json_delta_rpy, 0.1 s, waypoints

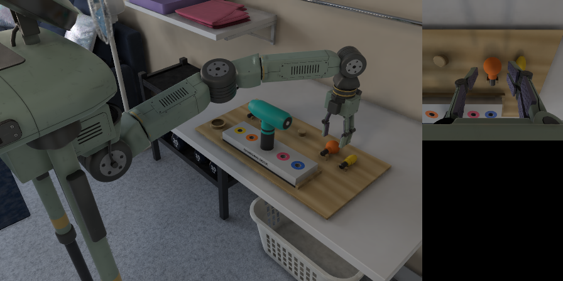R 843 -294 77, -2 0 -100, -10 -100 0, 60. Base. Camera -52 -693 738, 55 60 -59, 71 -70 -5

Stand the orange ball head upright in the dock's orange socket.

{"arm": {"position": {"x": 0.0, "y": 0.0, "z": -25.0}, "rotation": {"roll": 0.0, "pitch": 0.1, "yaw": -0.3}}, "base": {"forward": 0.6, "left": -0.1, "turn_left": 0.1}}
